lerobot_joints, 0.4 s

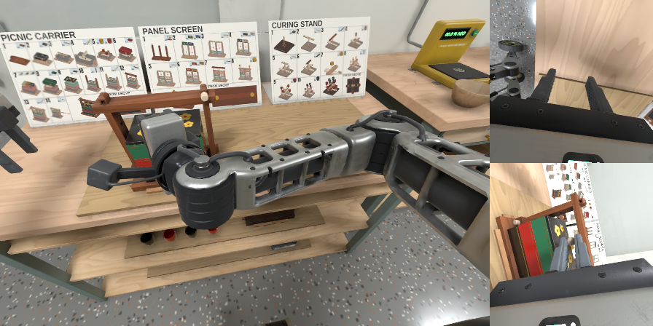R joints 71 14 -89 123 -5 -81 -2, 437 104 224, 86 47 -18, 22 -2 98, 12. L joints 88 56 -83 69 -93 94 -77, 519 410 134, 0 0 -100, 100 0 0, 52. Torso joints 373. Base. Head -10 46. Camera 119 -14 447, 68 -12 -72, -17 -98 0
{"right_j1.pos": 71.2, "right_j2.pos": 13.7, "right_j3.pos": -88.6, "right_j4.pos": 123.0, "right_j5.pos": -5.0, "right_j6.pos": -80.9, "right_j7.pos": -2.3, "right_grip.pos": 11, "left_j1.pos": 87.9, "left_j2.pos": 55.7, "left_j3.pos": -83.2, "left_j4.pos": 69.0, "left_j5.pos": -92.7, "left_j6.pos": 94.2, "left_j7.pos": -76.9, "left_grip.pos": 47, "t1.pos": 373.0, "forward.pos": 0.0, "left.pos": 0.0, "turn_left.pos": 0.0, "pan.pos": -10.0, "tilt.pos": 46.0}

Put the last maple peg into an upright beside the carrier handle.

{"right_j1.pos": 71.9, "right_j2.pos": -5.4, "right_j3.pos": -94.2, "right_j4.pos": 105.3, "right_j5.pos": -17.3, "right_j6.pos": -85.6, "right_j7.pos": -2.1, "right_grip.pos": 0, "left_j1.pos": 87.9, "left_j2.pos": 55.7, "left_j3.pos": -83.2, "left_j4.pos": 69.0, "left_j5.pos": -92.7, "left_j6.pos": 94.2, "left_j7.pos": -76.9, "left_grip.pos": 47, "t1.pos": 372.4, "forward.pos": -0.1, "left.pos": 0.1, "turn_left.pos": 0.0, "pan.pos": -10.1, "tilt.pos": 46.0}
